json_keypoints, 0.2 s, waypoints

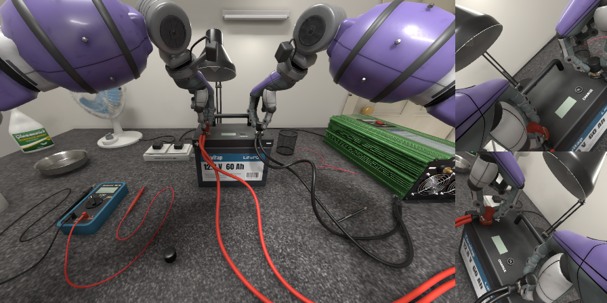R 615 -92 211, -1 0 -100, 85 53 -1, 14, tips 15 33 124, 24 61 124, 6 63 125, -10 43 56. L 613 64 214, 0 1 -100, -97 26 1, 14, tips 18 -32 124, 24 -61 125, 6 -62 125, -10 -42 56. Base. Head 0 29. Camera 202 1 347, 88 0 -48, 0 -100 0
{"right": {"points": [617.1, -92.2, 330.9, 601.1, -101.4, 211.1, 629.9, -83.3, 210.7], "thumb": [15.2, 32.9, 123.6], "index": [24.0, 61.0, 124.5], "middle": [6.4, 62.8, 124.9], "ring": [-9.9, 42.6, 55.8]}, "left": {"points": [613.7, 62.6, 333.8, 596.7, 68.0, 214.0, 629.6, 59.1, 213.7], "thumb": [17.8, -32.5, 123.8], "index": [24.1, -61.3, 125.4], "middle": [6.1, -61.7, 125.2], "ring": [-10.3, -42.3, 56.3]}, "base": [0.0, 0.0, 0.000], "head": [0.000, 0.498]}

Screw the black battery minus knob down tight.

{"right": {"points": [617.1, -94.4, 332.1, 605.9, -93.9, 212.2, 625.9, -92.6, 212.1], "thumb": [17.9, 58.9, 112.6], "index": [22.0, 50.1, 120.5], "middle": [5.6, 49.2, 118.6], "ring": [-9.9, 41.9, 56.1]}, "left": {"points": [612.6, 61.9, 333.8, 605.0, 68.9, 213.8, 619.9, 54.8, 213.8], "thumb": [15.7, -50.0, 117.6], "index": [22.1, -50.4, 121.3], "middle": [6.0, -51.0, 120.4], "ring": [-10.3, -42.5, 56.1]}, "base": [0.0, -0.1, 0.000]}
